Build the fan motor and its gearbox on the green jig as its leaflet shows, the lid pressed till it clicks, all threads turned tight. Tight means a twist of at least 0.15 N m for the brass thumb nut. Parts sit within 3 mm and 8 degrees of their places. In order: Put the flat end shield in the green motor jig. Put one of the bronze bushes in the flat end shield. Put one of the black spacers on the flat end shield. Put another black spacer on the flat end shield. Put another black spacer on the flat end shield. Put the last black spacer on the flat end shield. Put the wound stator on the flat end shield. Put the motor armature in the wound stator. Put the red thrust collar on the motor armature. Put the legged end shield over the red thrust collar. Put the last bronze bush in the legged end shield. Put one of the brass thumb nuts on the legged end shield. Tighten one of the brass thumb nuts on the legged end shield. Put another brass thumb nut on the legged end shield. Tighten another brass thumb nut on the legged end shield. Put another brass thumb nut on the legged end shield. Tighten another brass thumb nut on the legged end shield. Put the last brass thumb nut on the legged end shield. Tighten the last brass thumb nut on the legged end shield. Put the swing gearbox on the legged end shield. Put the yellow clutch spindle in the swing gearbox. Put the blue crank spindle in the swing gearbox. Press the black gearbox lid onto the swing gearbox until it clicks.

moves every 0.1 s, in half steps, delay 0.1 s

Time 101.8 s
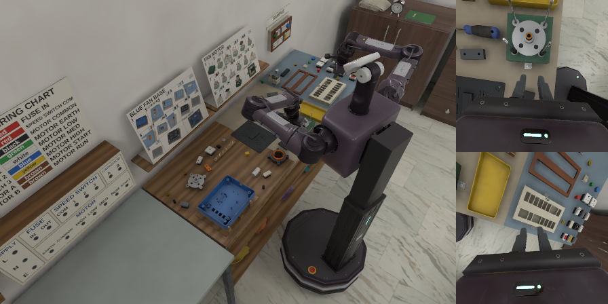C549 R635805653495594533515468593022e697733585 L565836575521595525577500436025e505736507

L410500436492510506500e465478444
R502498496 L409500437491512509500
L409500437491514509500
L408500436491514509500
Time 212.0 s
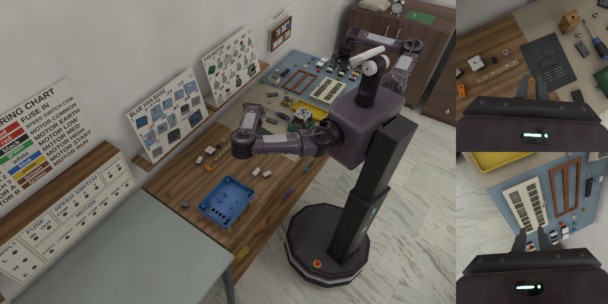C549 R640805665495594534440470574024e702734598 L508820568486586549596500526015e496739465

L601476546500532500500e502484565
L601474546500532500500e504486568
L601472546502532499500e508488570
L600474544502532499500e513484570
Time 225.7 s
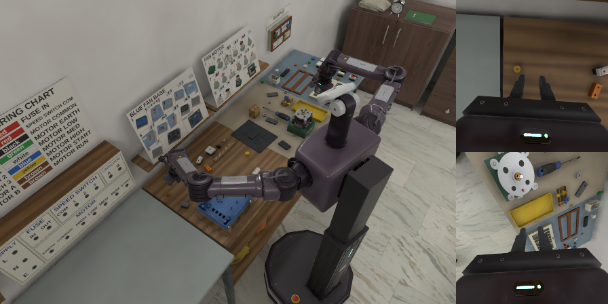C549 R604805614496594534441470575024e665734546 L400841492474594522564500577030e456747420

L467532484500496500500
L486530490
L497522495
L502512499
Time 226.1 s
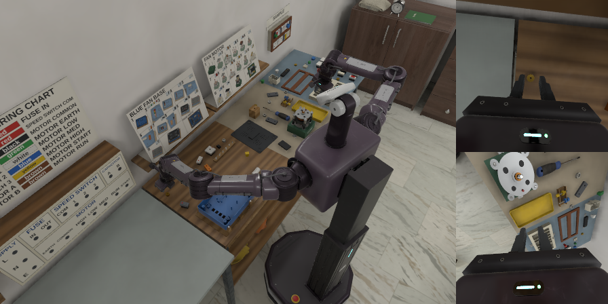C549 R604805614496594534441470575024e665734546 L393848490473594521561500579030e457750423

hold
L503498498
hold
L502500499
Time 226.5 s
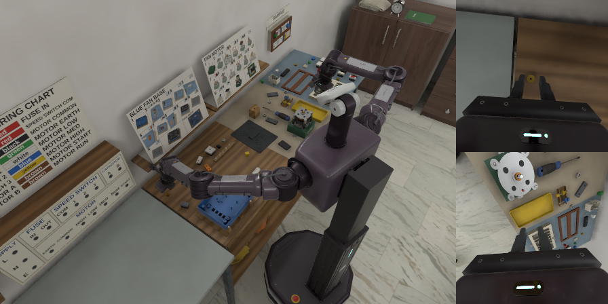C549 R604805614495594534441470575024e665734546 L393849490473594521561500579030e457751424

L502512499
L502526499
L500536497
L500536497
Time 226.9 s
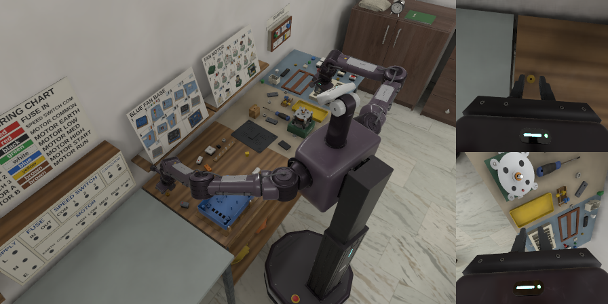C549 R604805614495594534441470575024e665734546 L393853490473594521561500579030e457754426

L503532498
L503522498
L500510497
hold
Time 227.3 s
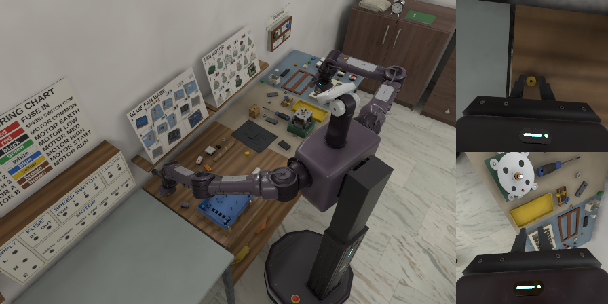C549 R604805614496594534441470575024e665734546 L393860489473594521561500579030e458757428

hold
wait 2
L503498498
L504498499
hold
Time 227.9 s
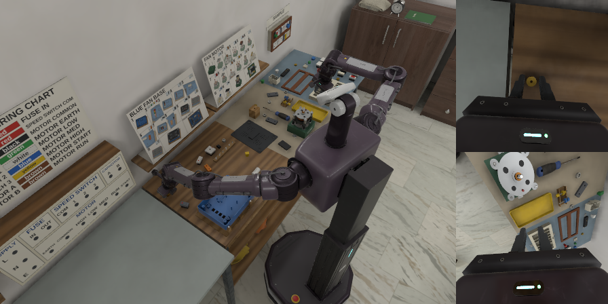C549 R604805614495594534441470575024e665734546 L393860490473594521561500579030e458757427

hold
hold
L503498498500500500470
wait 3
L500498497
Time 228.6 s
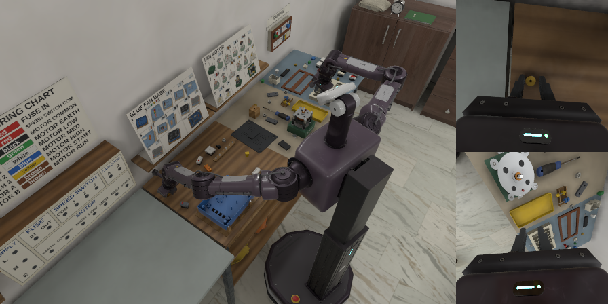C549 R604805614495594534441470575024e665734546 L393860490473594521561500579025e458757427

hold
hold
hold
L502490499
L502476499
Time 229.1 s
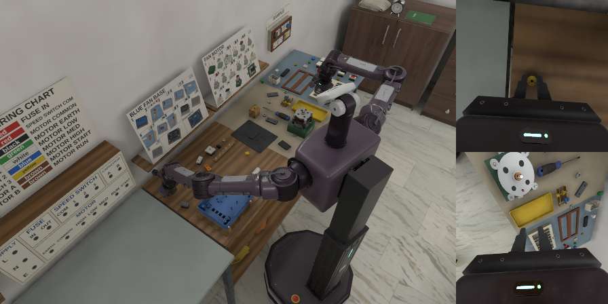C549 R604805614496594534441470575024e665734546 L393860490473594521561500579020e458757427

L510458500e497474490
L526442501500502500500e495462476
L546432509500506500500e495460469
L568434516500510500500
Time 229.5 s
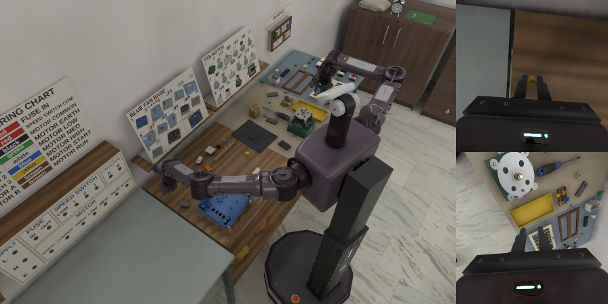C549 R604805614496594534441470575024e665734546 L396850490473594521562500578020e456749421

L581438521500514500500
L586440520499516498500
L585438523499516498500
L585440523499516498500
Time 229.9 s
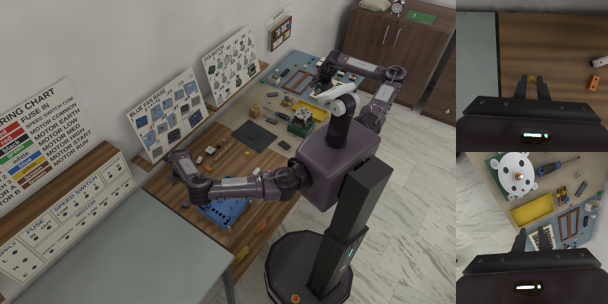C549 R604805614495594534441470575024e665734546 L414836495475594524570500571020e457743412

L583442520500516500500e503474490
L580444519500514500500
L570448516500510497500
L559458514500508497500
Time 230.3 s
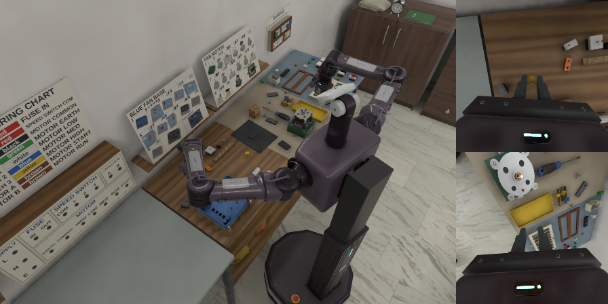C549 R604805614495594534441470575024e665734546 L432824499478594527578500563020e457739409

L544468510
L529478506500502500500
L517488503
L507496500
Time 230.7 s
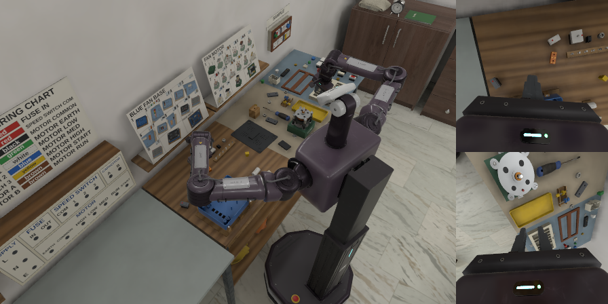C549 R604805614495594534441470575024e665734546 L440817501479594528579500561000e457738410

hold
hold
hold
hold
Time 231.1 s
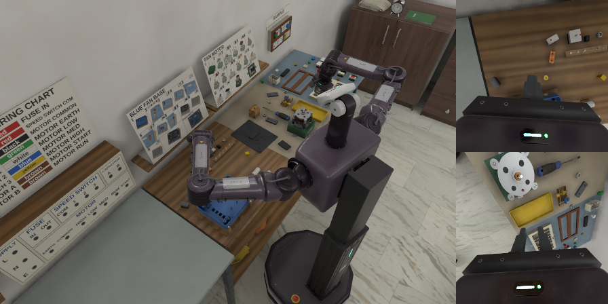C549 R604805614495594534441470575024e665734546 L440817502479594527579500561000e457738410

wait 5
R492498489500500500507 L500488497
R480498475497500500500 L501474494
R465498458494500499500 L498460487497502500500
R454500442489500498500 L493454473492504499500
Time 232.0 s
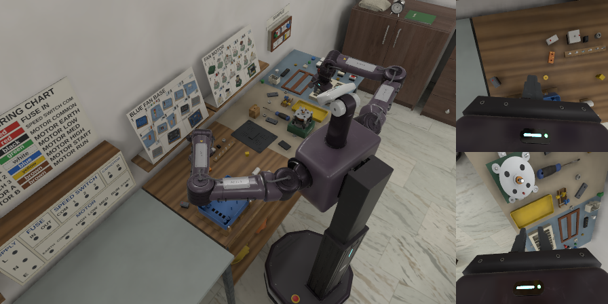C549 R602805612495594533442471576024e665734547 L440815501479594528579500561000e458737409

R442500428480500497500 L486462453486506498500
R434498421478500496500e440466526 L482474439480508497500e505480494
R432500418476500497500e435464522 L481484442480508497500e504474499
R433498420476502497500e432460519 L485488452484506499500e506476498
